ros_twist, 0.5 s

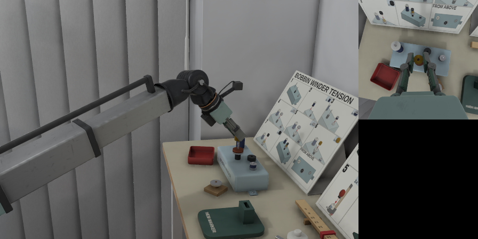R 844 574 139, 61 24 -75, 37 -93 0, 21. Base. Camera 694 -557 576, -2 94 -33, 100 2 0

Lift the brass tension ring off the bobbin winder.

twist: {linear: {x: -0.037, y: 0.081, z: -0.108}, angular: {x: 0.00, y: 0.00, z: 0.10}}
gripper: {position: 0.000}
cmd_vel: {linear: {x: 0.000, y: 0.000}, angular: {z: 0.000}}
